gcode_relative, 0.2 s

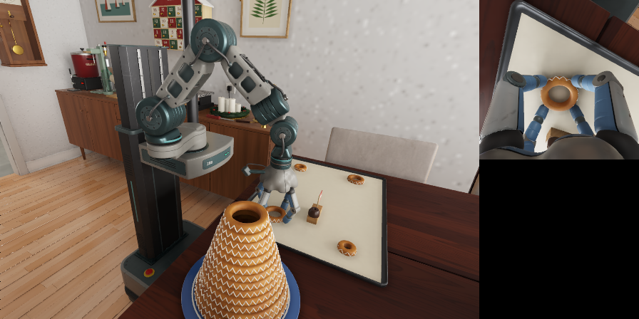R 467 -64 23, 0 0 -100, 28 96 0, 68, tips 0 -43 157, 44 0 158, 0 44 157, -43 0 158. Base. Camera 684 -660 478, -46 78 -41, 85 52 4

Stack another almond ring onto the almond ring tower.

G91 G1 X-0.1 Y-0.1 Z9.3 A0.0 B0.0 C0.0 S53.0
